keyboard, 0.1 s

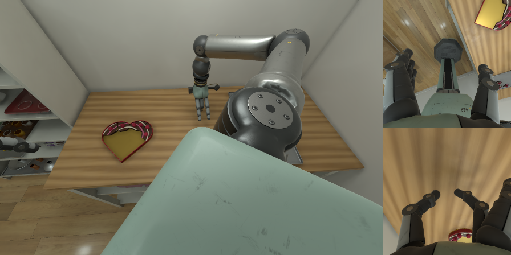R 42 584 562, 0 100 -2, 21 -2 -98, 28, tips 0 -23 145, 23 102 129, 0 22 147, -23 101 131. L -333 235 60, 0 100 0, 50 0 87, 126, tips 0 76 145, 23 -74 147, 0 -74 147, -23 -74 147. Base. Head -60 54. Camera 1461, 0 81 58, 100 0 0

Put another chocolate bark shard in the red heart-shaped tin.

R> d24 w13 q3
